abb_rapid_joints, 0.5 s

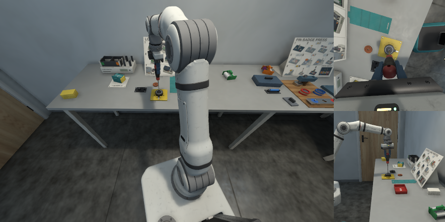R joints 1 22 80 0 77 -92, 619 -7 208, 2 0 -100, -100 -3 -2, 31. Torso joints 339. Base. Camera -2 127 567, 62 -19 -76, -30 -95 0
MoveAbsJ [0.7,21.8,79.6,0.0,77.4,-92.3], vmax, fine, tool0;
g_MoveTo 31.2;
Set_torso [339.3];
Set_base [0.0,0.0,0.0];

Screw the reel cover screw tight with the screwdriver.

MoveAbsJ [0.6,22.0,80.5,0.0,76.1,-87.0], vmax, fine, tool0;
g_MoveTo 0.2;
Set_base [0.2,0.0,0.0];
